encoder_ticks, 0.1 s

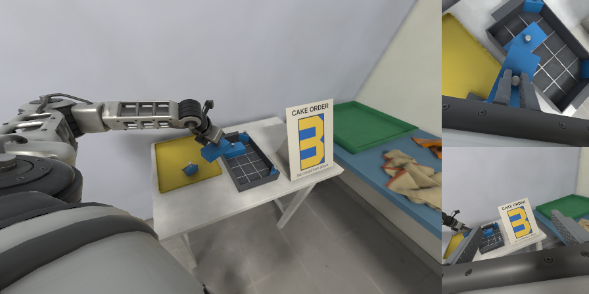R joints 6 37 60 136 -76 84 -12, 329 -321 432, 80 60 -7, 60 -80 2, 110. L joints 58 74 -69 121 -128 65 53, 466 312 149, 53 1 -85, 1 -100 0, 14. Torso joints 464. Head 34 42. Camera 110 47 523, 62 42 -67, 56 -83 0
2121,2466,2726,3598,1178,3008,1914,110,2713,2886,1261,3419,597,2785,2651,14,464,2435,2526

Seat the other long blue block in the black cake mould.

2121,2465,2726,3597,1178,3008,1913,110,2728,2802,1262,3384,617,2790,2563,0,464,2433,2527
